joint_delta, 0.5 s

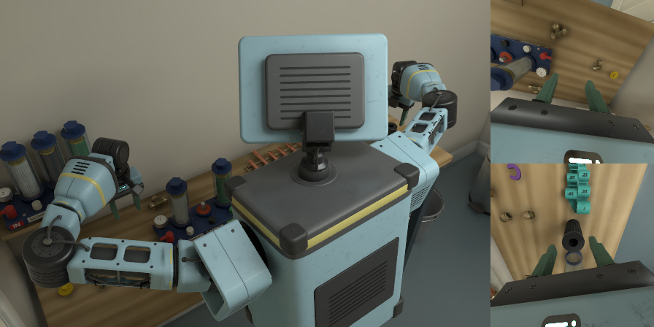R joints 107 76 -112 52 -79 80 50, 380 -725 150, 0 1 -100, -97 -25 0, 62. L joints 122 63 -104 113 101 -92 49, 402 327 265, 0 1 -100, -1 100 1, 52. Torso joints 509. Base. Camera -500 500 1190, 63 -40 -67, -55 -84 -2

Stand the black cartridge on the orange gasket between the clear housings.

R431498495508534426502500 L500500500501500500500500 B500500500
